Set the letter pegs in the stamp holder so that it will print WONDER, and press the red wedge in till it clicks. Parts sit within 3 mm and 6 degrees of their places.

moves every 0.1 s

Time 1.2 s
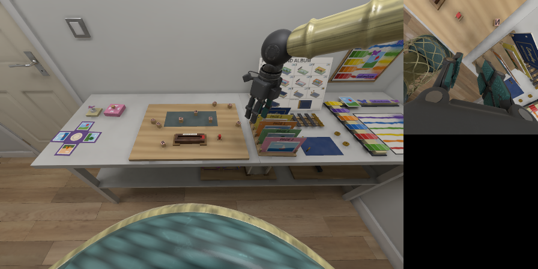C547 R548591365500600500583500556044e629486286

R446514503500474501500e476507536
R447513503500475501500e474509536
R448513503500475500500e472510536
R447513503500474500500e470511535
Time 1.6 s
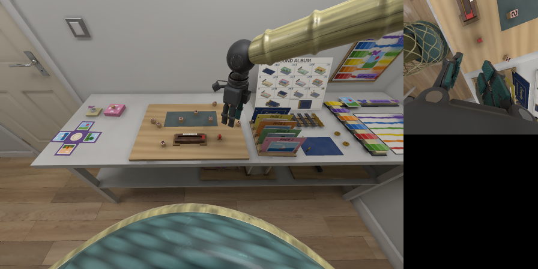C547 R525598366501600500555500584044e616490302

R447513503500474501500e469512534
R447514503500474501500e468514534
R447513504500474501500e466515533
R447514504500474501500e465517531
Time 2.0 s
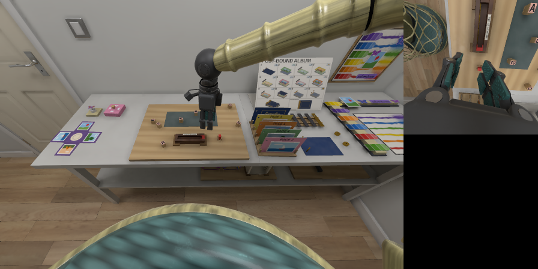C547 R501604367500600499518501598044e601495317

R448514503500474500500e464518530
R448515503500475500500e463519529
R448516503500475501500e462521527
R449519503501474501500e461523525
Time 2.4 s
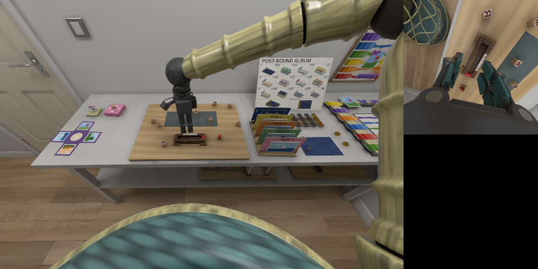C547 R478611368500600499478501598044e584504330

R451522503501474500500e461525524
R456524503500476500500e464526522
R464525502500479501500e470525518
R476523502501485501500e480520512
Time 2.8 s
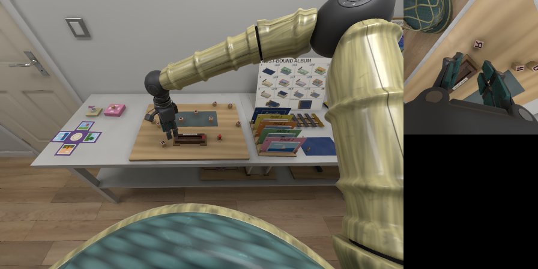C547 R460621369501600499446501584044e568515339

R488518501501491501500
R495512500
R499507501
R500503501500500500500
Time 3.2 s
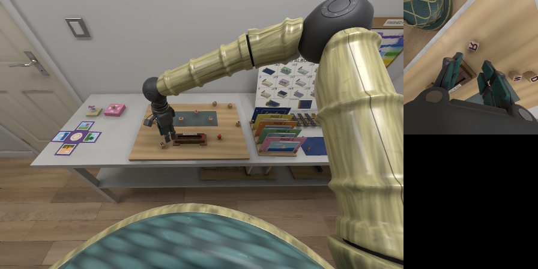C547 R458626369500600500442500581044e565519342

hold
hold
R496505497500501500500
R492510494500502500500
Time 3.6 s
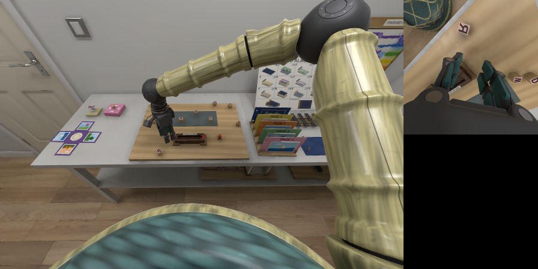C547 R457627369500600500443500582044e564519342

R492514494500502500500
R495516496e493508504
R498514499500501500500e497509504
R500510500
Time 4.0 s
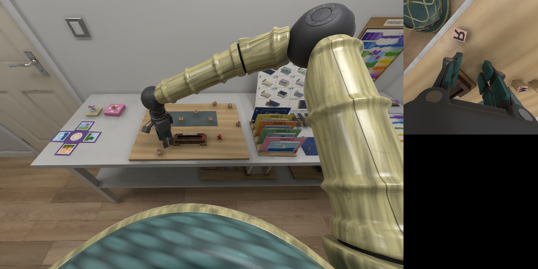C547 R455634367500600500444500583044e560522344

hold
hold
R500500500500500500460
R500500500500500500460
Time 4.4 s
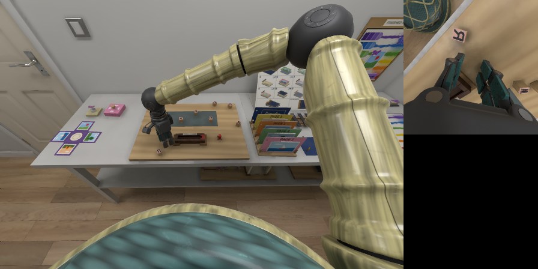C547 R455634367500600500444500583038e560523344

R500500500500500500462
hold
hold
hold
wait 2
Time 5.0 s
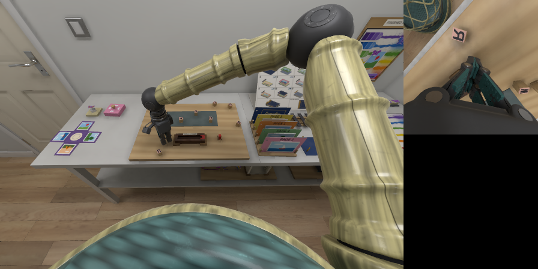C547 R455634367500600500444500583000e560523344

R500491498500500500540
R500482495500500500540
R501481485501501500540e505486494
R501487476500501500532
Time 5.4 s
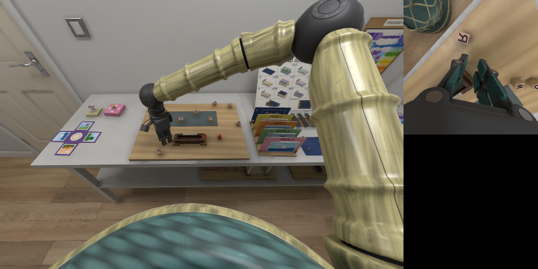C547 R455629366500600500445500583024e562519342

R501493478
R501498484
R500501491
R500502498
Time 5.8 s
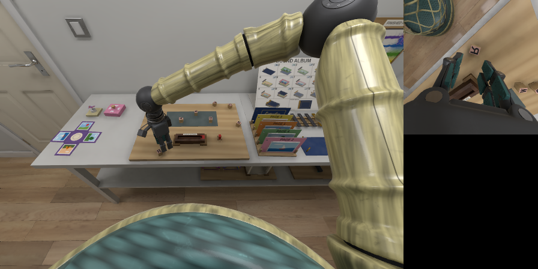C547 R455627357500600500445500584044e562515340

R500502500
hold
hold
hold
R495502497
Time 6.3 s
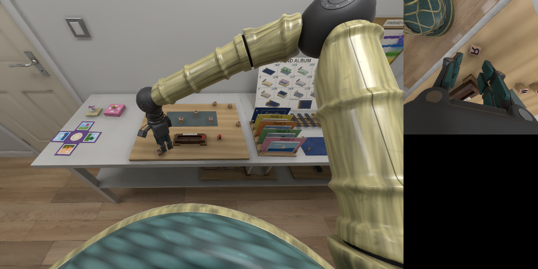C547 R455628357500600500445500584044e562516341

R491506494
R491511494500499500500
R495514497e493508504
R498512498e497508504
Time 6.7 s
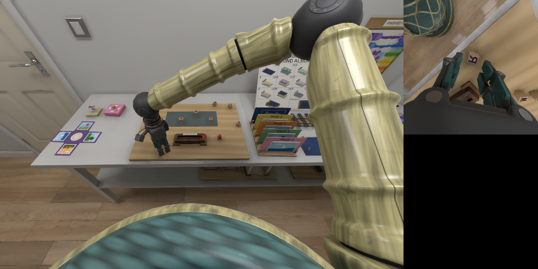C547 R452631355500600500444501583044e558518342

R500508499e499505502
R500504500e499502501
Re500500500
hold
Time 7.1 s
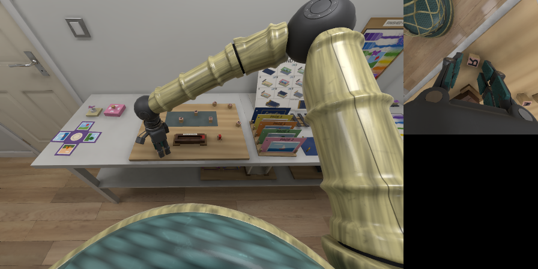C547 R452634355500600500444500583044e557519342

R500500500500500500460
R500500500501500500460
R500500500500500500460
R500500500500500500472
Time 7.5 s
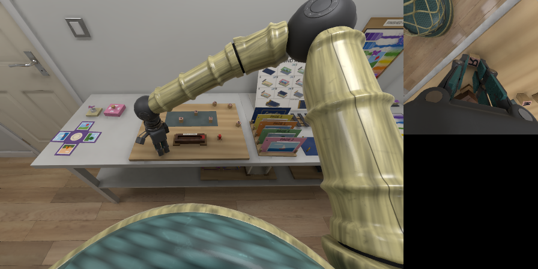C547 R452634355500600500444500583021e557519342

R500500500
hold
hold
hold
R501489501500503500500
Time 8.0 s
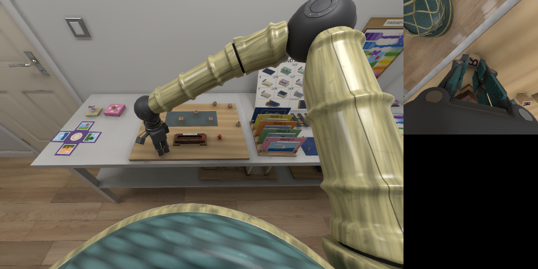C547 R452634355500600500444500583021e557519342

R504478503500507500500e509489495
R515474511500513500500
R527478519500519500500
R536485527500523500500e530487490
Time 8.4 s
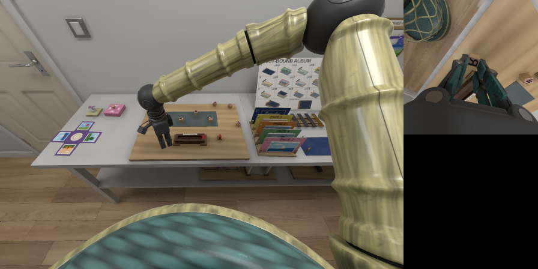C547 R459625360500600500461500592021e564512339

R539493529500524500500e530493492
R537498527500522500500e525496494
R531501524500519500500e519496495
R521503516500512500500e512499497
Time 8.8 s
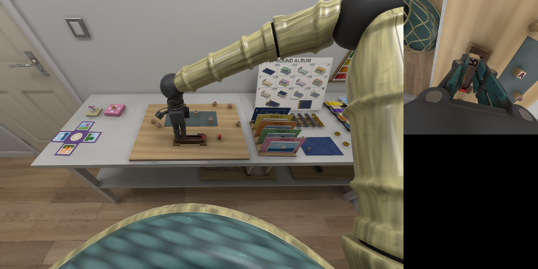C547 R474623372499600500494500600021e576510336

R513504509500505499500e507501499
R506504504
R501503501
R499502500501500500500
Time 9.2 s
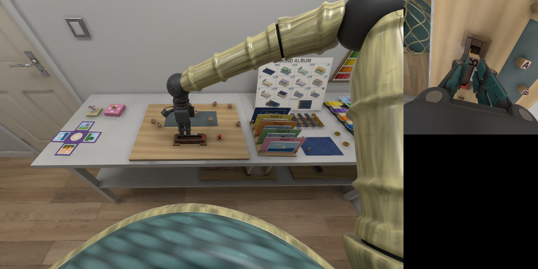C547 R478625374500600499499501600021e577511336

R500500500
hold
hold
R499500500
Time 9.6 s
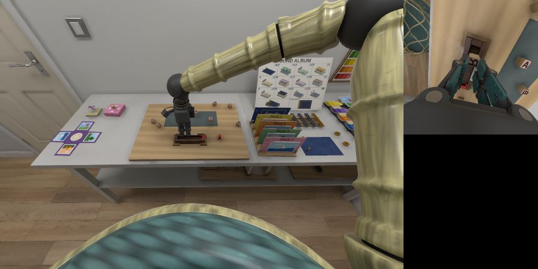C547 R478625374500600500499500600021e577510336

R497502500
R496503499
R496503499
R496503500
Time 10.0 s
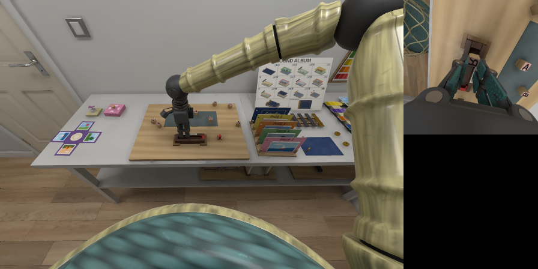C547 R477626374500600500499500600021e576511336

R496504500
R495504500
R496504500
R498504500
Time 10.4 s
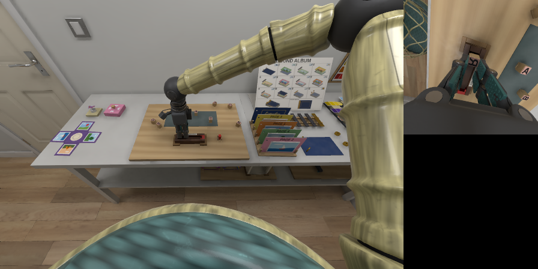C547 R475628374500600500499500600021e574512337

R499504500
R499505500
R499505500
R499505500
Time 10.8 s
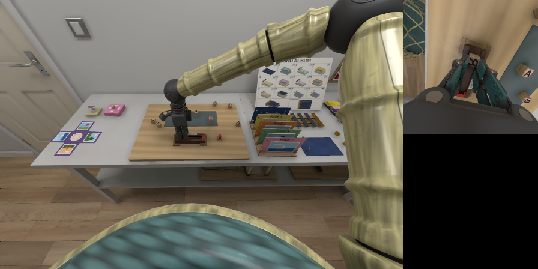C547 R474630374500600500499500600021e573513338

R499504500500501500523
hold
hold
R500500499
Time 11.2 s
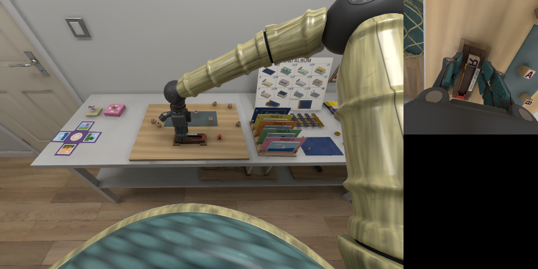C547 R474631374500600500500500600044e572513338

Re503504501
hold
hold
hold
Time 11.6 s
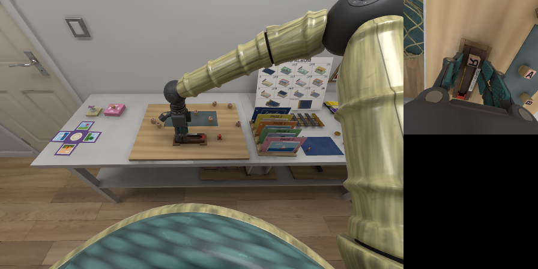C547 R474631374500600500500500600044e573514338

hold
R502490503
R506481508500502500500
R515481520500507500500
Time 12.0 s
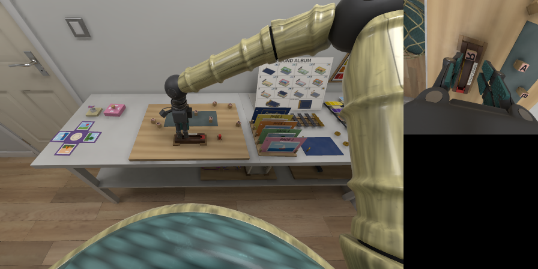C547 R476626377500600500502500600044e575512337

R524487532500511500500e517500497
R529493540500512500500e517506500
R532498542500513500500e515508501
R532500542500513500500e512509502
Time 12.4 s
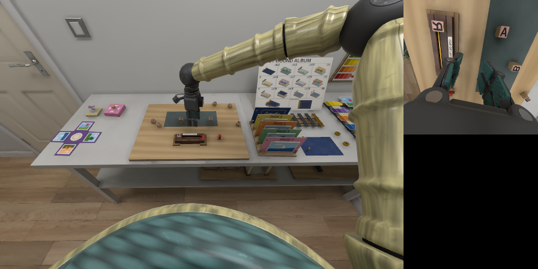C547 R487623392500600500519500598044e581514336

R532499543500513500500e510509502
R532500544501513500500e508511503
R532500543501513499500e507512504
R531500542500513499500e504513505
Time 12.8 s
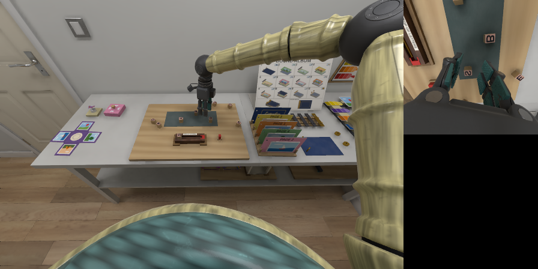C547 R504623413500600499540501592044e586519338

R531500542501514500500e502512505
R532500542501514500500e501513505
R531500542501513500500e499515507
R528502538501511499500e498516507
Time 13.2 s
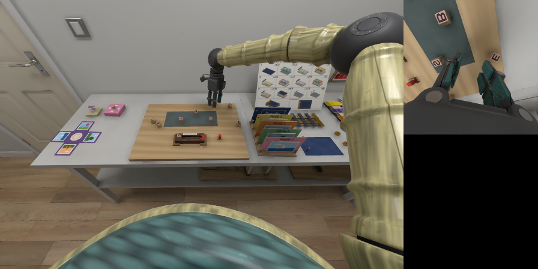C547 R518623432499600499558501581044e586525340

R523505532501509499500
R516507522501507499500
R508508512501504500500
R502507505
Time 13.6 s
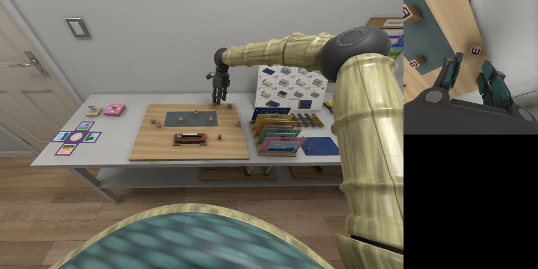C547 R524626440500600500565501576044e585531343

R500504501
hold
R500500499
hold
hold
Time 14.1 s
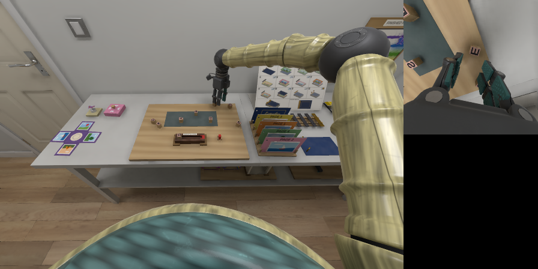C547 R524627441500600500565500576044e585532343

R496503503
R492506506500499500500
R493512505
R497514503500499500500
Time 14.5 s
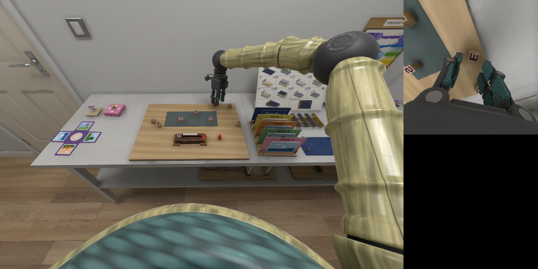C547 R522630442500600500564500577044e582534345

R499512501
R499507500
R499503500
R500501500
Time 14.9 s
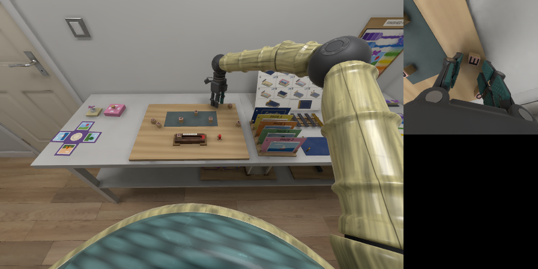C547 R522634443500600500564500577044e581536346

R500500500500500500460
R500500500500500500460
R499500500500500500460
R500500500500500500470
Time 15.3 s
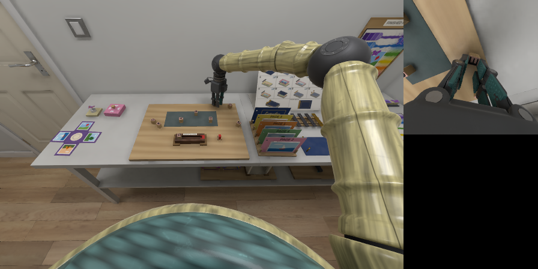C547 R522634443500600500564500577021e581536346

hold
hold
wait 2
R499489498500498500500e502496499
R497477495500496500500e504489496
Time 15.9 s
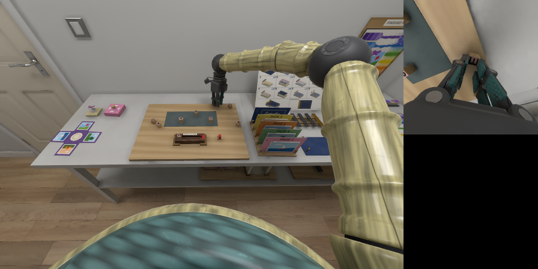C547 R522633442500600500563500578021e582536345

R491470485500493500500e506479492
R483470473500490500500e507473489
R477479462500488499500e508474488
R474490455499487500500
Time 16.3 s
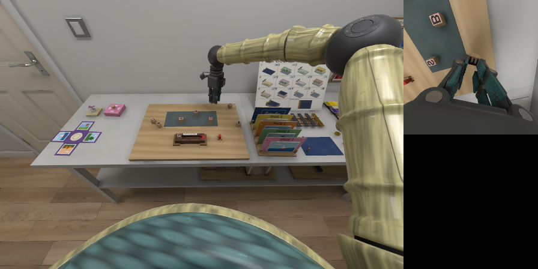C547 R515621432500600501551499586021e585525341

R472497454499487500500
R471499453499488500500e503484492
R471500452499487500500e502487494
R472500453499487500500e500487494
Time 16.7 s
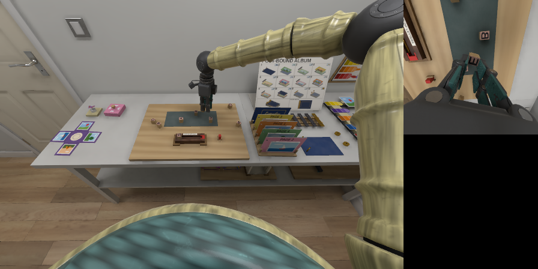C547 R504620413501600501536499593021e586517337

R472501453499487501500e497488495
R471501452499487501500e495489495
R471500452499487500500e493490496
R472501454499487500500e491492498
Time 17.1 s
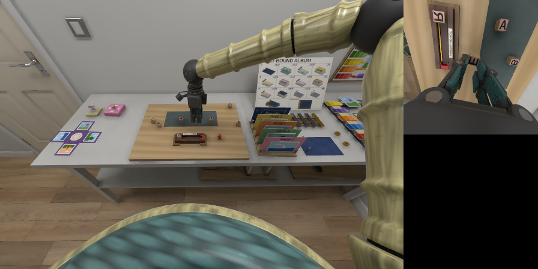C547 R490620390500600501514499599021e584511334

R475504459499489500500e490494500
R479508466499491500500e490498502
R486511478499494500500
R493512489499497501500
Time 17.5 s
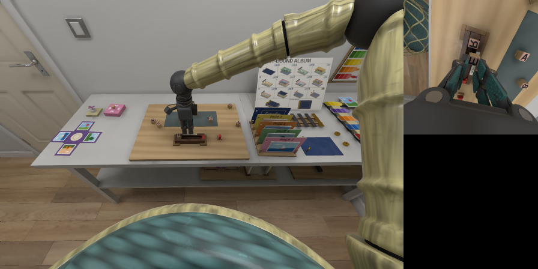C547 R481623375501600500500500600021e579510335

R498509496
R500505499
hold
R499500500
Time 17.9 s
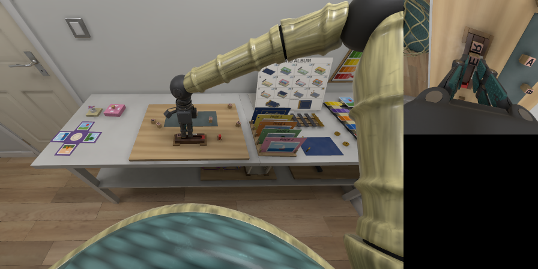C547 R480626374500600500499500600021e579511336

hold
hold
hold
R498502500
R497504500
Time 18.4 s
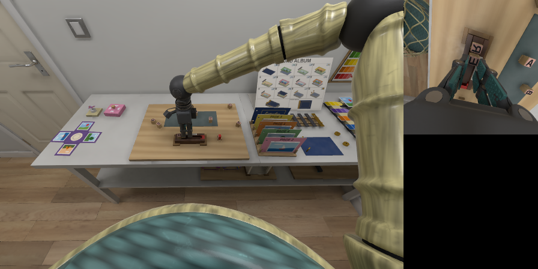C547 R480627374500600500499500600021e579511336

R497505500
R499505500
R500505500
R499505500
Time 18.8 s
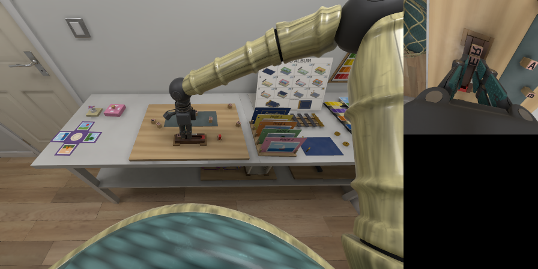C547 R479629374500600500499500600021e577512336

R499505500
R499505499500500500523
hold
hold
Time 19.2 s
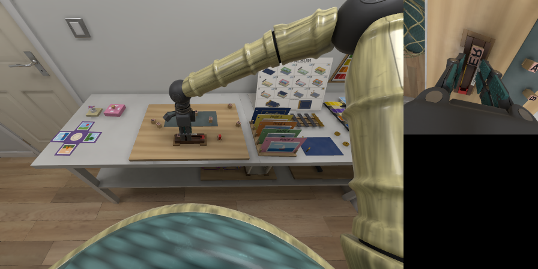C547 R479631374500600500499500600044e577513337

hold
hold
hold
Re504506502
R499500500e512518506
